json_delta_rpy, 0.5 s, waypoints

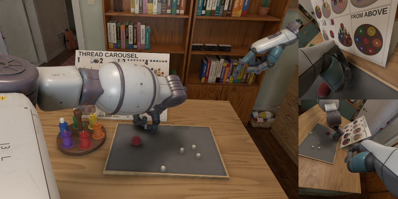R 802 -261 251, 0 0 -100, 39 92 0, 0, tips 44 96 117, 40 136 150, 8 50 80. L 829 141 11, 1 -1 -100, -64 -77 0, 1, tips 24 -41 132, 27 -71 135, 9 -54 86. Camera 181 204 530, 86 -10 -50, -10 -99 3

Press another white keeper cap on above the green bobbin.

{"right": {"position": {"x": -0.4, "y": 0.4, "z": -0.2}, "thumb": {"thumb_x": 0.8, "thumb_y": 0.3, "thumb_z": 0.4}, "index": {"index_x": 0.3, "index_y": -0.2, "index_z": -0.4}, "middle": {"middle_x": 0.0, "middle_y": -0.6, "middle_z": 0.3}}, "left": {"position": {"x": 1.5, "y": 14.9, "z": 30.0}, "grip": 0.00, "thumb": {"thumb_x": 0.7, "thumb_y": -5.1, "thumb_z": -2.1}, "index": {"index_x": 1.0, "index_y": 5.6, "index_z": -2.4}, "middle": {"middle_x": 0.0, "middle_y": -0.2, "middle_z": -5.8}}}
